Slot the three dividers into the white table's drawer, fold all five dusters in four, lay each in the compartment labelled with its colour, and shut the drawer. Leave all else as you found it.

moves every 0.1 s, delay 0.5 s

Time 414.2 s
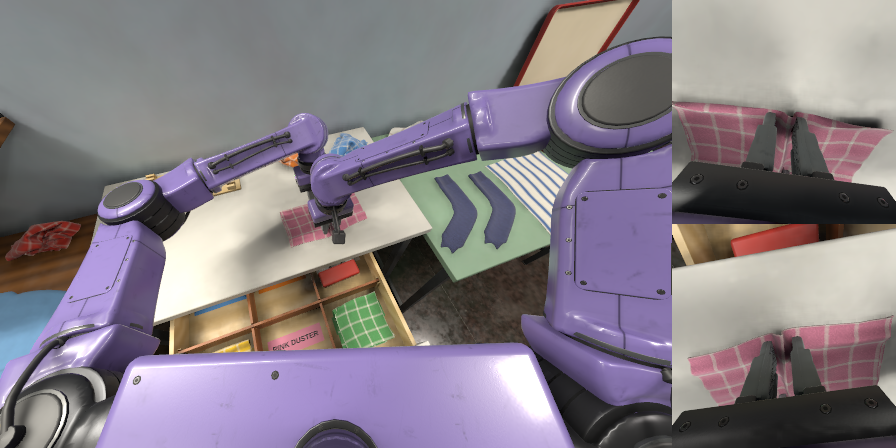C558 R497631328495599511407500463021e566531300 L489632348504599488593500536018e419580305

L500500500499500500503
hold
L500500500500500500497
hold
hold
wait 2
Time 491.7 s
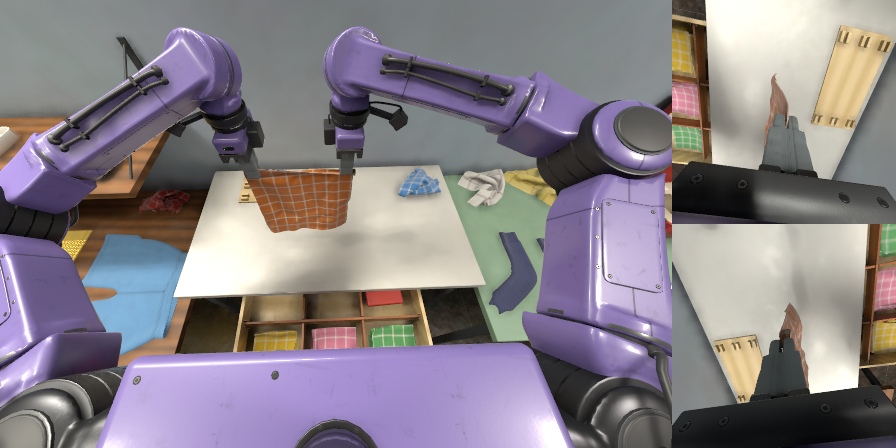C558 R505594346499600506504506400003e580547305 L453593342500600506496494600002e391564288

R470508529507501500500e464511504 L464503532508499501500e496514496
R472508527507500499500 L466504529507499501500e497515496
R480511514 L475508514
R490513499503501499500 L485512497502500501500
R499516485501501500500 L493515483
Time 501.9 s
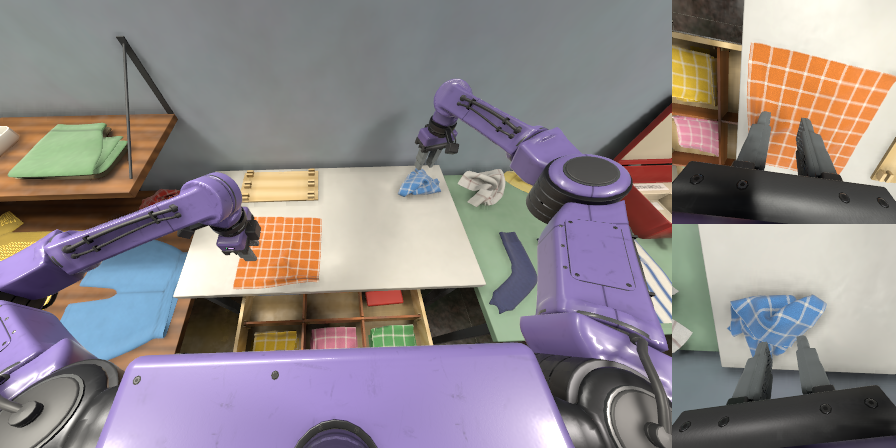C558 R572632386500600501406500467031e593567305 L447632310500600500496500600031e375583268

R489514493500476500500e504509498
R489514492500476500500e502507500
R489514492500476500500e502508499
R489514492500476500500
R489514492500476500500
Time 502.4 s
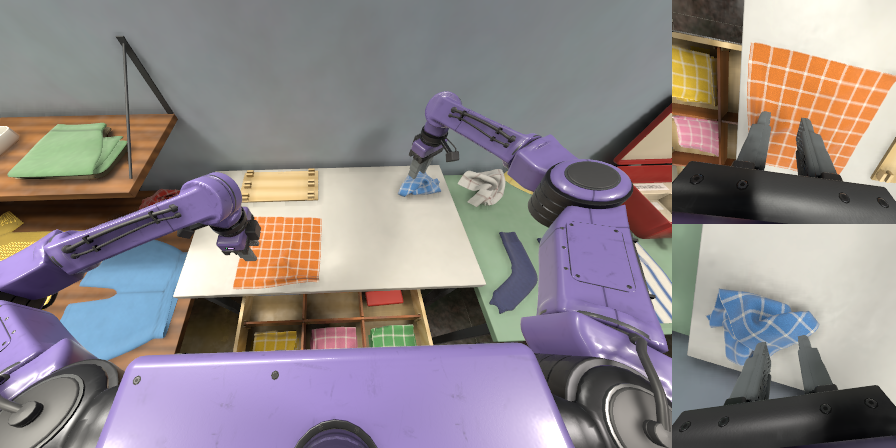C558 R568637383500600501421500438034e594569304 L447632310500600500497500600031e375582268

R489514493500476500500
R490514493500477500500
R492516495500483500500
R495519497
R498521499
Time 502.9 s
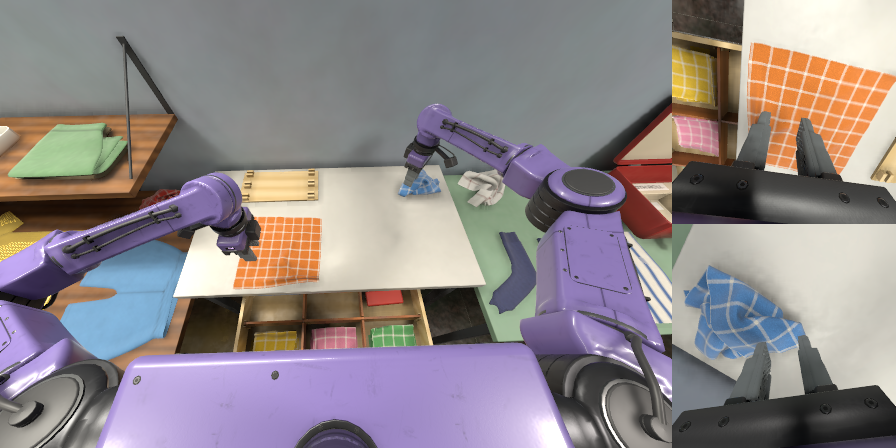C558 R564643380500600500445500416034e595572304 L447632310500600500496500600031e375583268

R500522499
R500518499e498511500
R500513500
R500509500
R500507500
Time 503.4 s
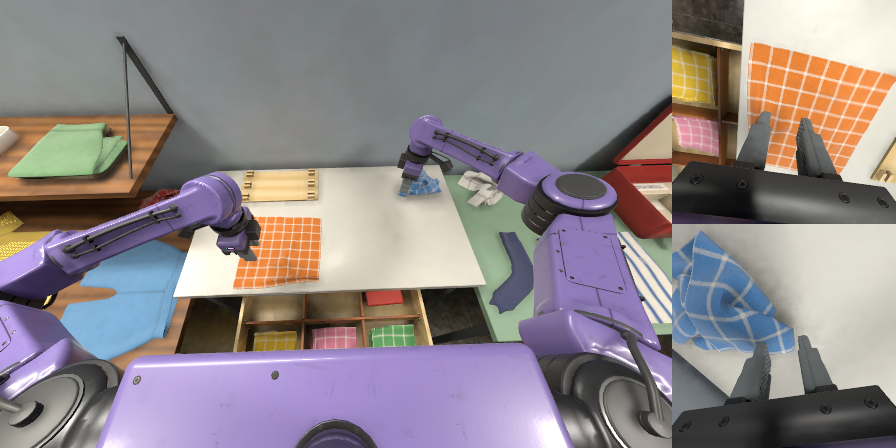C558 R561649378500600500464500407034e595574304 L447632310500600500497500600031e375583268

R500507500
R500507500
hold
hold
hold
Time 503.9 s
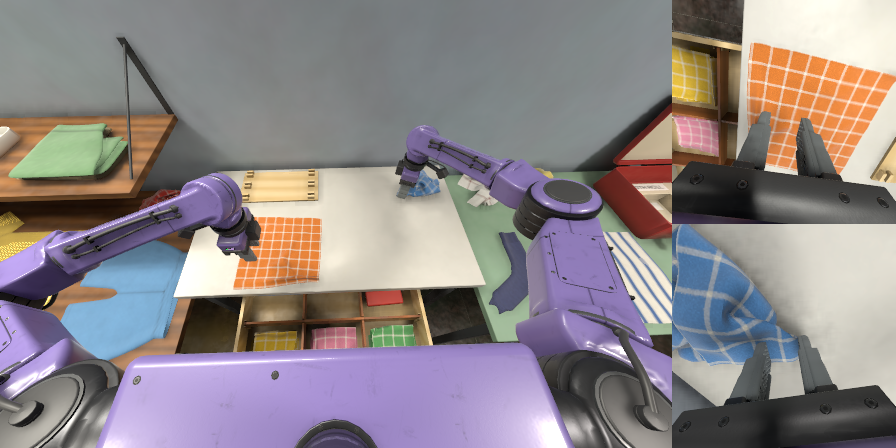C558 R561656378500600500464500407034e594579304 L447632310500600500496500600031e375583268

R500503500500500500497
hold
R500503499499500500497
hold
R500503499499500500497
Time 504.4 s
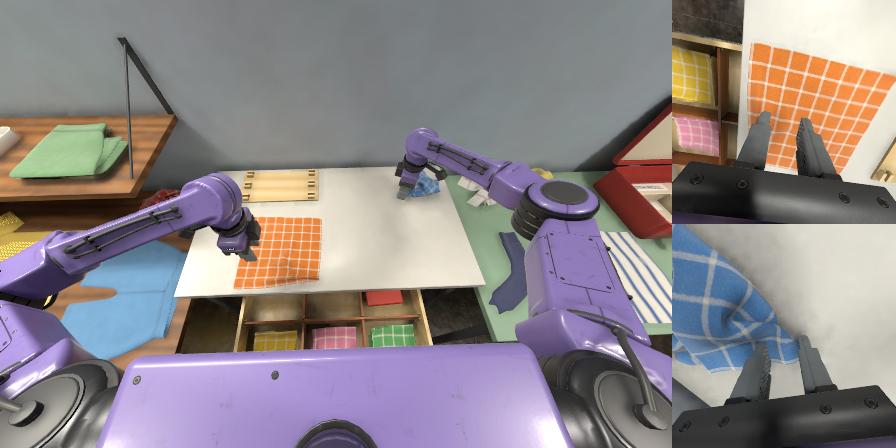C558 R561657379500600501464500407034e594579304 L447632310500600500497500600031e375583268

hold
R500502499499500500497
hold
R500503499499500500497
hold
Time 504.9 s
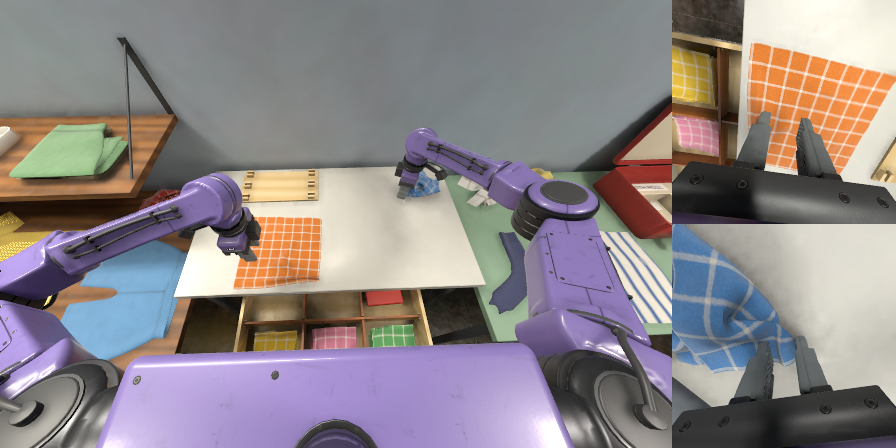C558 R561657379500600501464501407025e593579304 L447632310500600500496500600031e375583268

R500503500
R500502500500500500497
R500503500500499500490
hold
R501503499499500500509
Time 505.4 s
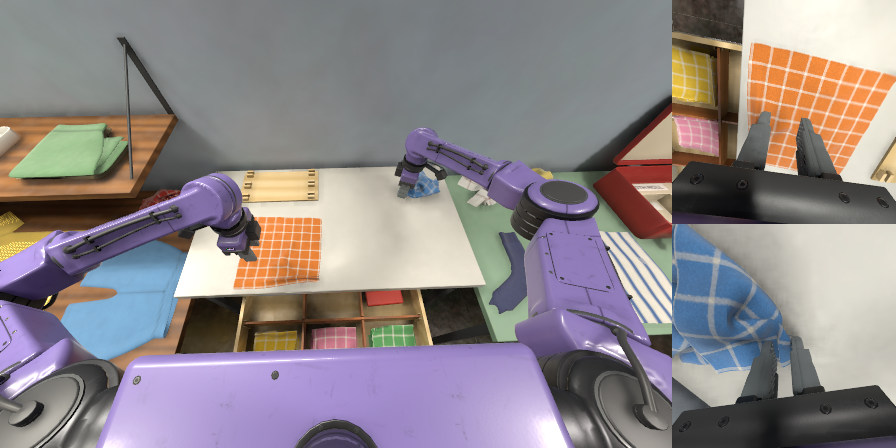C558 R561657378500600500464500407020e593579304 L447632310500600500496500600031e375583268

hold
R501502500499500500495
hold
hold
hold
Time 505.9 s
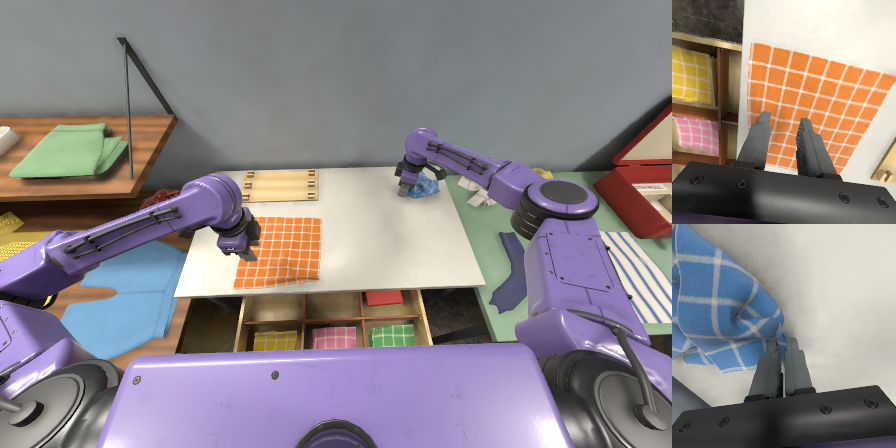C558 R561657379500600501465501407015e593579304 L447632310500600500496500600031e375583268

R500503499500500501496
hold
R500503499500500500497
hold
R500502500499500500505
hold
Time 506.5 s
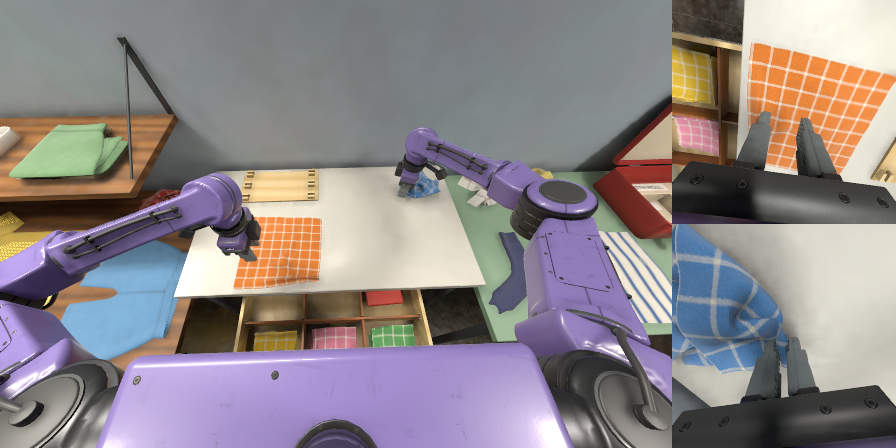C558 R561657379500600500464500407010e593579305 L447632310500600500497500600031e375583268

R500502500500500500497
R500502500500500500500
hold
R500502500500500500503
R500502500500500500495
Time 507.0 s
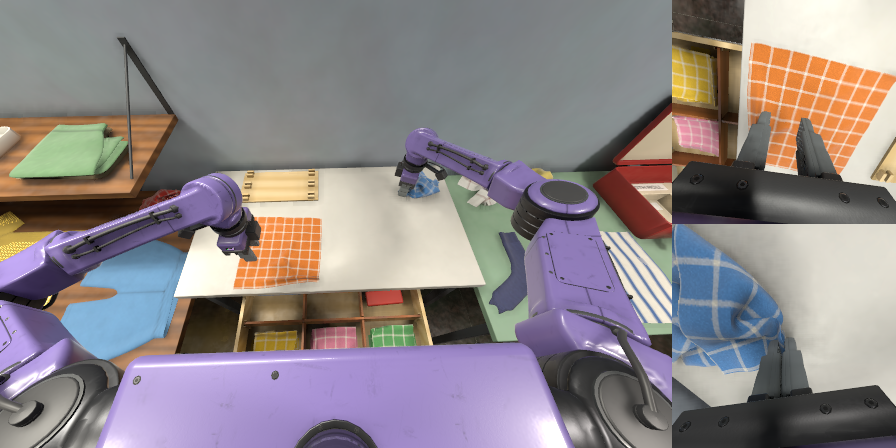C558 R561657379500600500464500407009e593579304 L447632310500600500496500600031e375583268

hold
hold
hold
hold
hold
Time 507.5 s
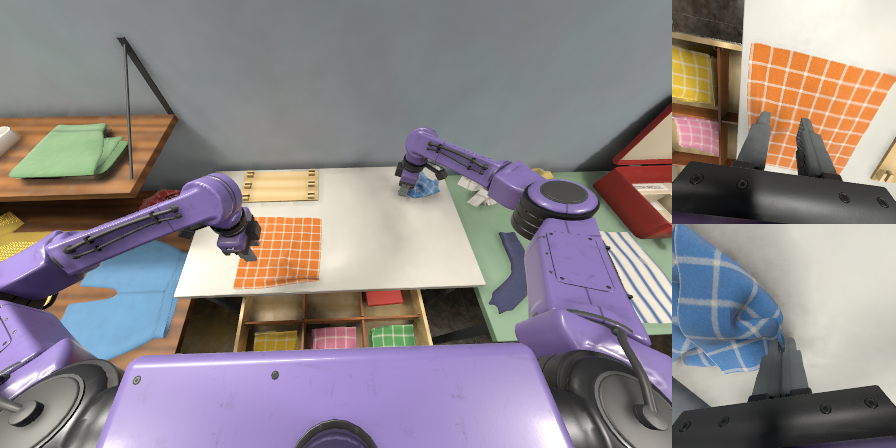C558 R561657379500600501464501407005e593579304 L447632310500600500496500600031e375583268

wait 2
R497490495
R494478491
R492466487e515483494
R492460485e515482494
R491459484
R491459485
R491459485
R490459485
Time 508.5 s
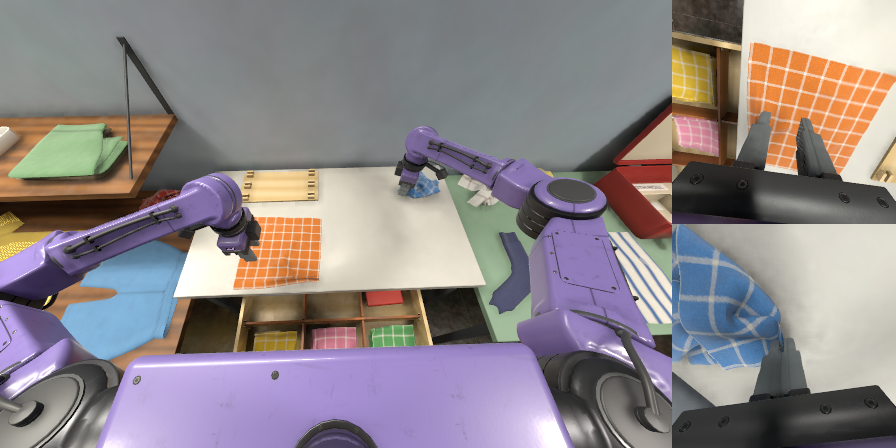C558 R560653377500600501464501407004e595577303 L447632310500600500497500600031e375583268

R489457482e509480493
R487455479e509480492
R486454476e508481493
R485453475499500500500
R485453475
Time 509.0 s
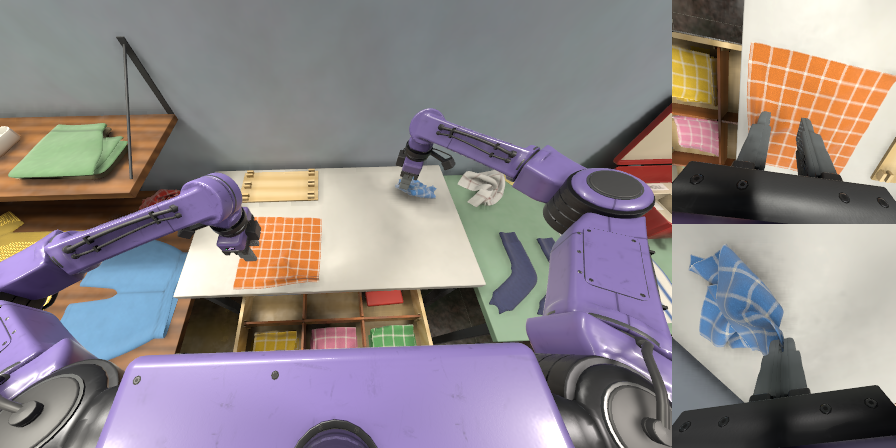C558 R556636371500600501464501407004e601568300 L447632310500600500496500600031e375583268

R485453475
R485453475
R484453474
R484453474e500477492
R484453475
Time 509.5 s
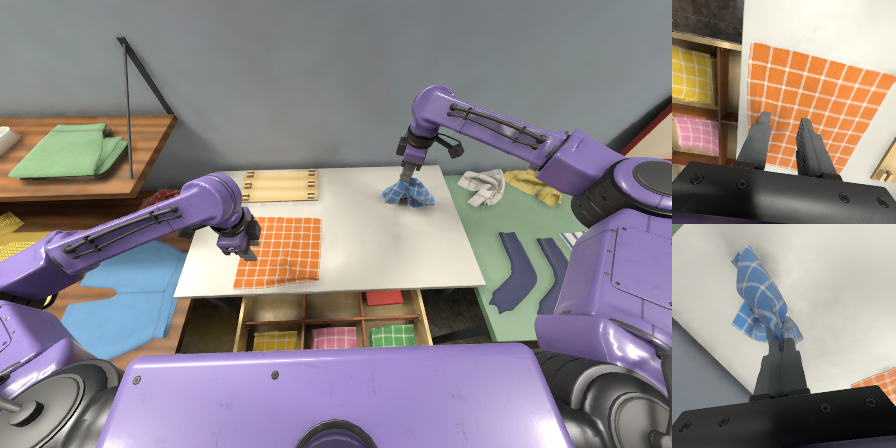C558 R551619362500600501464501407004e604560297 L447632310500600500496500600031e375583268

R485453475
R485453475
R485453475
R484453475e494475492
R484453475e493475491
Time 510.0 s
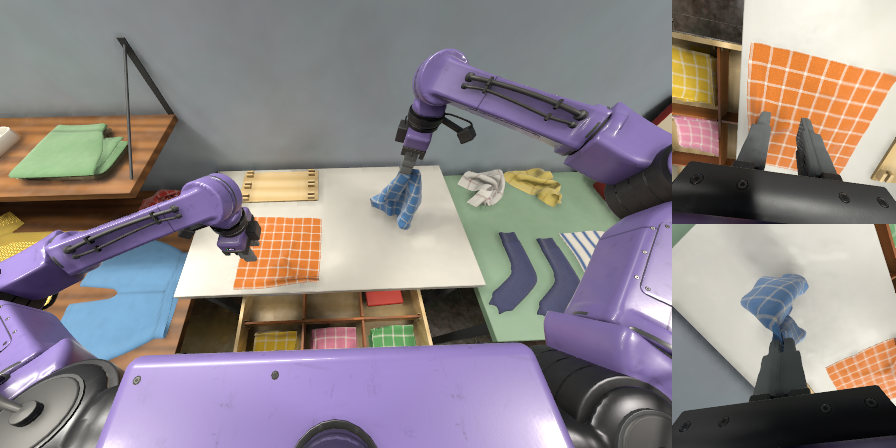C558 R545603353500600501464501407004e605552294 L447632310500600500496500600031e375583268

R485456476e492477492
R489468482
hold
R498493496
hold
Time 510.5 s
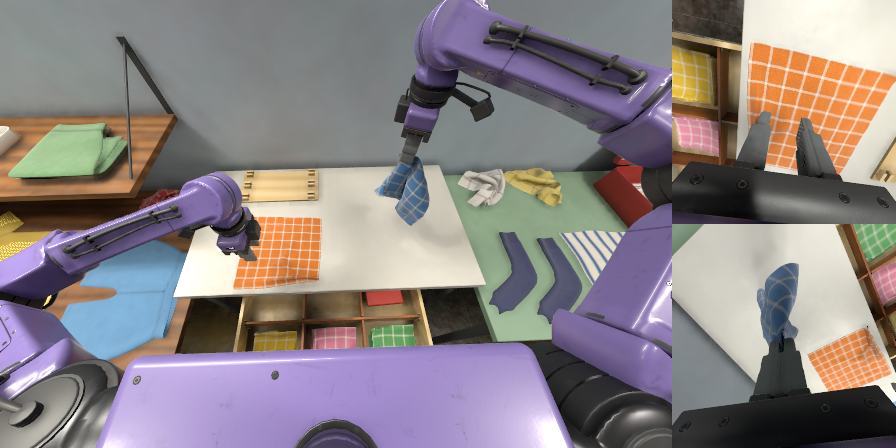C558 R540585344500600501464501407004e604542291 L447632310500600500496500600031e375583268

hold
hold
hold
hold
hold
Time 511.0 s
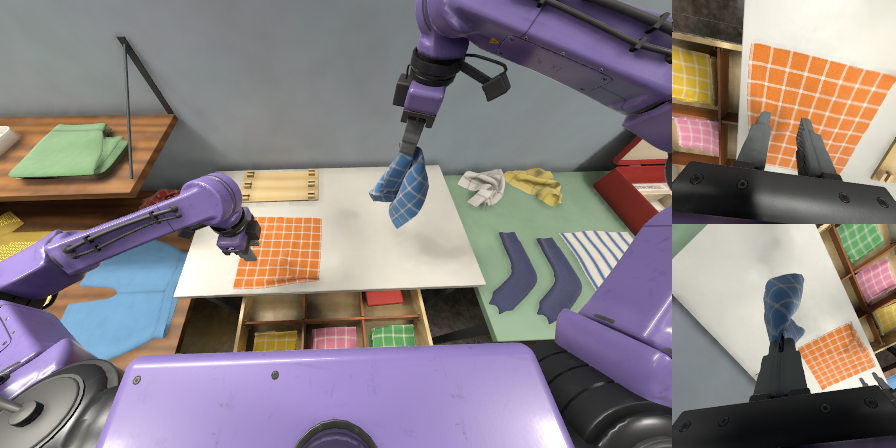C558 R536575338500600500464500407004e602536289 L447632310500600500497500600031e375583268

hold
hold
hold
hold
hold
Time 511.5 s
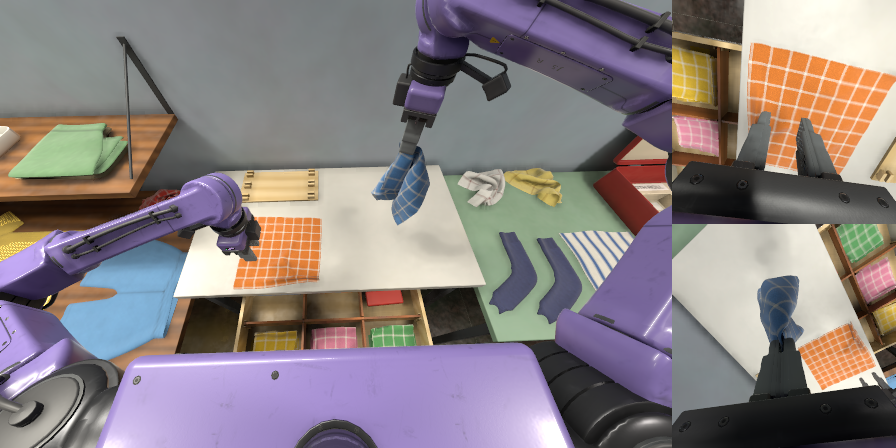C558 R536575338500600500464500407004e602536289 L447632310500600500497500600031e375583268

hold
hold
hold
hold
hold
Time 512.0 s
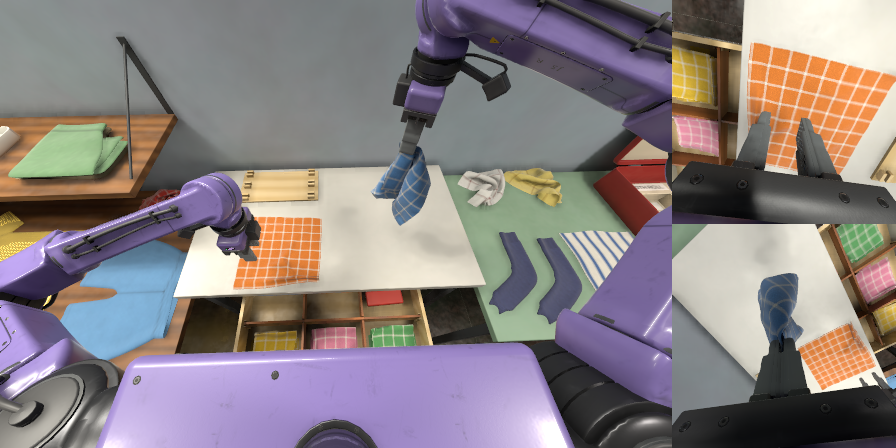C558 R536575338500600500464500407004e602536289 L447632310500600500496500600031e375583268

hold
hold
hold
hold
hold
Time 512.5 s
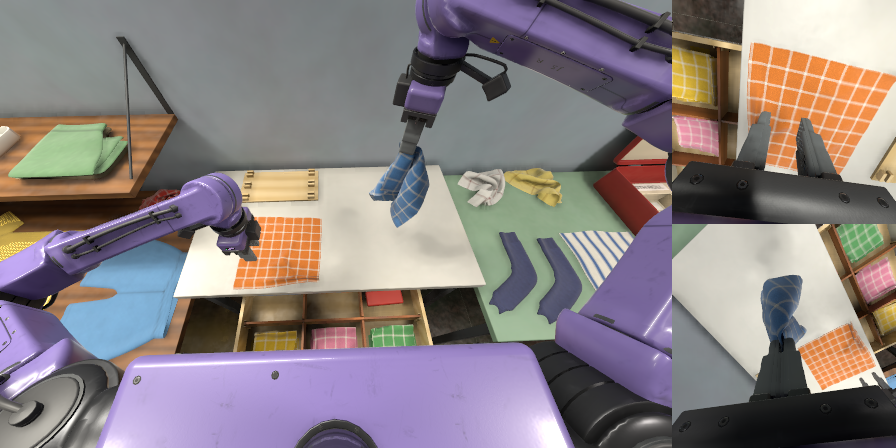C558 R536575338500600500464500407004e602536289 L447632310500600500496500600031e375583268

hold
hold
hold
hold
hold
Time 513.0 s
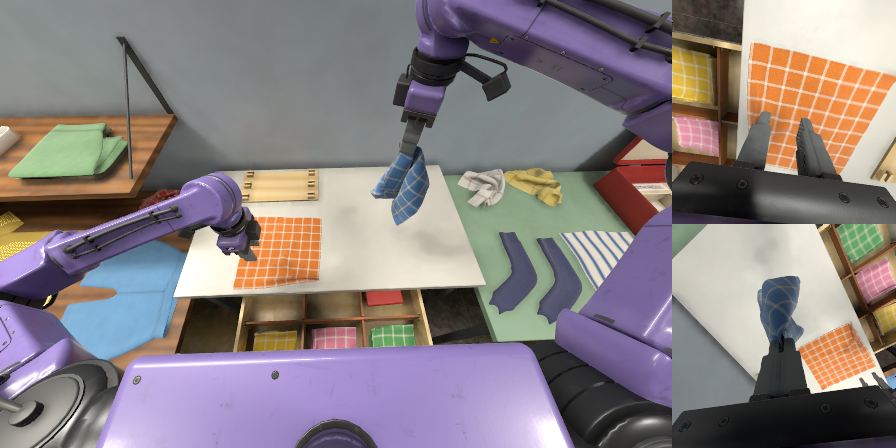C558 R536575338500600500464500407004e602536289 L447632310500600500497500600031e375583268

hold
hold
hold
hold
hold
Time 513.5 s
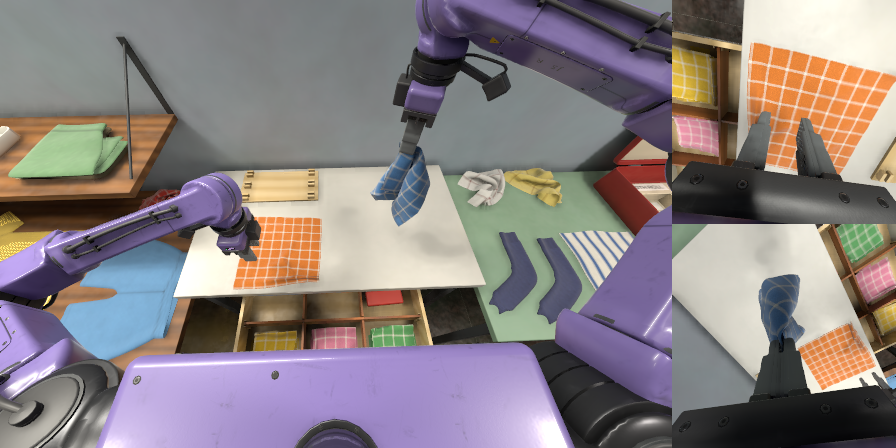C558 R536575338500600500464500407004e602536289 L447632310500600500497500600031e375583268

hold
hold
hold
hold
hold
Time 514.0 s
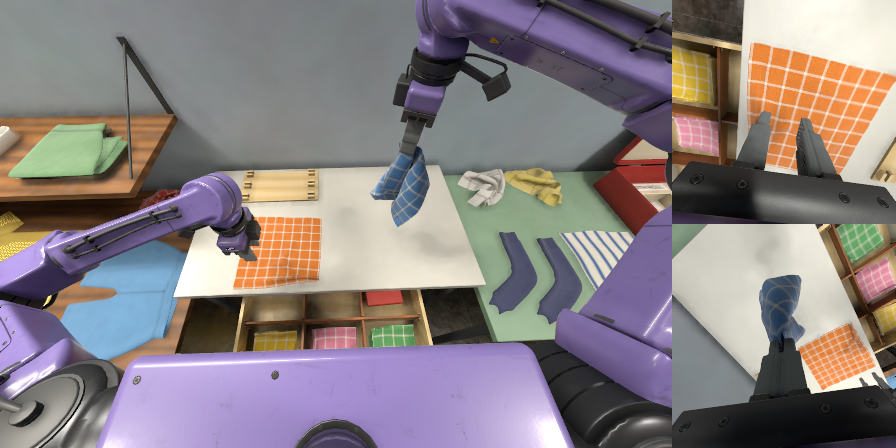C558 R536575338500600500464500407004e602536289 L447632310500600500496500600031e375583268

hold
R500496501500505500500 L510496502503498494500
R499493502500510500500 L521493505506496487500
R499489503500514500500 L530489507508494482500e496505491
R498488503500515500500 L533488508508493480500
R499488503500516500500 L533487508508493479500
R499489504500516500500 L534486509509493479500
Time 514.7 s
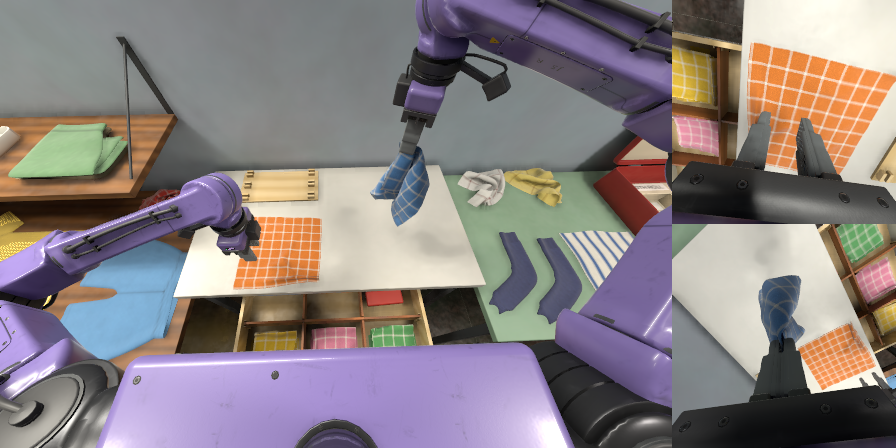C558 R536575338500600500464500407004e602536288 L447632310500600500496500600031e375583268

R499488504500516500500 L534486509509493478500
R499488504500516500500 L534486509509493478500
R499488503500516500500 L534485509509493478500
R499489503500516500500e494492498 L534485509509493478503e498507492
R499488503500516500500e494493498 L534485508509493478500e499509493
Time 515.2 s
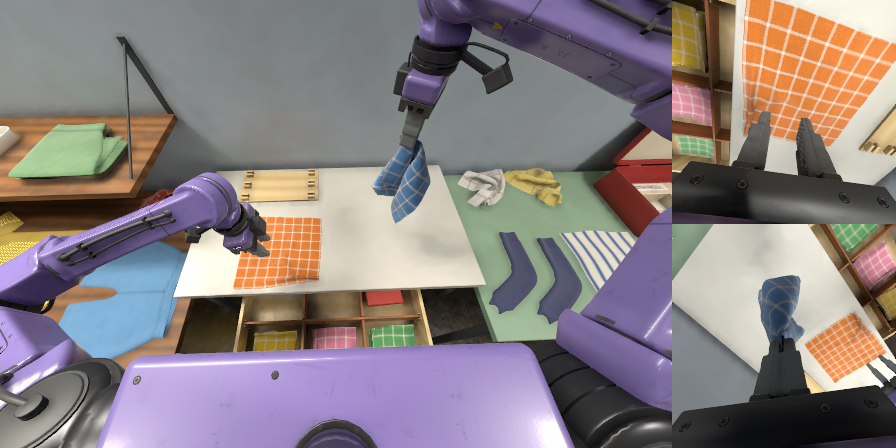C558 R536571340500600500448500415004e599531287 L459628313522597510488493599031e374584265

R499488504500516500500 L533485509509493478500
R499488504500516500500 L533484509509493478500
R498489503500516500500 L533484509509493478500
R498488503501516500500 L532483508509493478500
R499489503501516500500 L532483508509493478500
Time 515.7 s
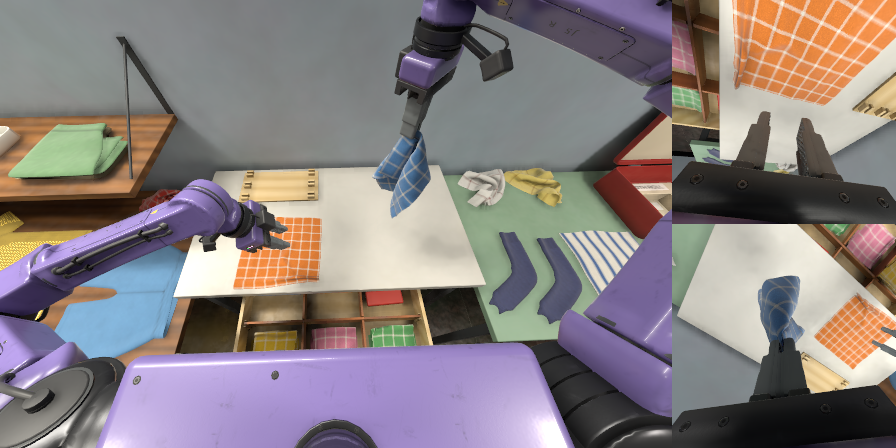C558 R535566341500600500431500427004e596528286 L472623316547585524475486596034e373586262

R499488504501516500500 L532483508509493479500
R499489504500516500500 L532483508509493479500e509526502
R499488504500516500500 L532483508509493478500e513532502
R499488503500516500500 L531483507509493478500e516538500
R499488503500516500500 L530483507509493478500
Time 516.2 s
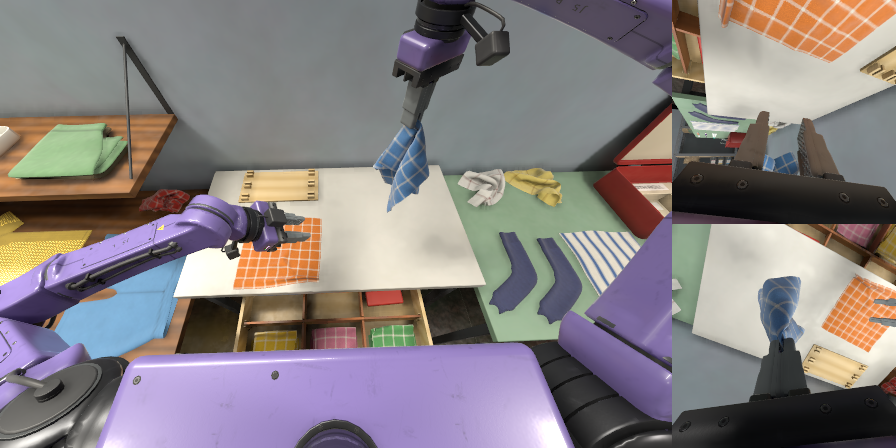C558 R535562342500600500417500444004e593524285 L484617320565566538462484591034e374590261

R499488503500516500500 L530482507509493478500
R499488504500517500500 L530482508509493478500
R499489504500516500500 L529482508508493478500
R499488504500516500500e491494498 L529482507508493478500
R499489503500516500500 L529482507509493478500e561569468
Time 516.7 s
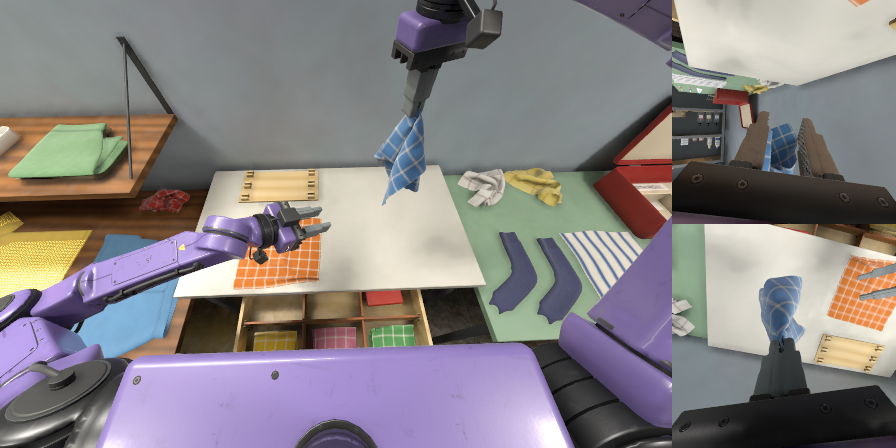C558 R534557344500600500407500463003e589520283 L496611323576540551450486586034e379601262

R499488503500516500500 L529483507509492479500e579575451
R499489503500516500500 L525485507508492480500e588569442
L516489506506493485500e570546452
R500495501501507500500 L508494504e543524469
hold
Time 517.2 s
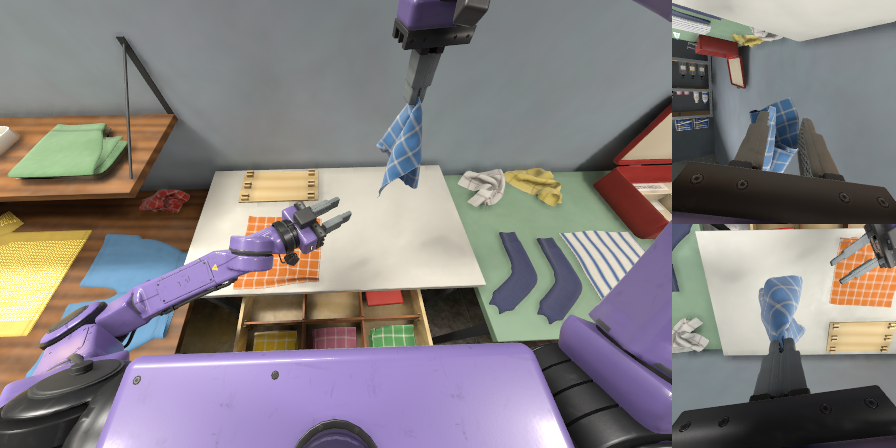C558 R534553345500600500402500481003e586518282 L507605326579515560441492580034e389617260

hold
L500500501
hold
hold
hold
